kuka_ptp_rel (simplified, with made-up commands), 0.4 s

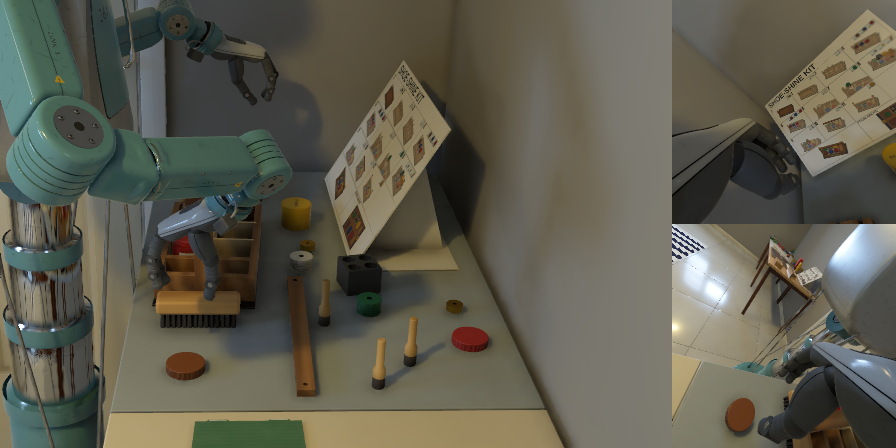R joints 26 55 -53 105 87 -91 -112, 246 -272 139, 0 0 -100, -87 49 0, 62, tips 15 8 124, 23 85 126, 7 85 126. L joints -24 9 17 134 6 -57 12, 352 367 213, 28 9 -95, -91 -28 -30, 12, tips 15 -33 125, 24 -61 126, 6 -60 125. Torso joints 456. Base. Camera 325 -1510 800, 9 91 -41, 100 -8 5

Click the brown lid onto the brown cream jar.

R: PTP_REL {A1 -0.95, A2 -1.65, A3 -1.02, A4 -3.51, A5 -1.81, A6 1.56, A7 -2.42}
R: GRIP(61.5)
L: GRIP(12.6)
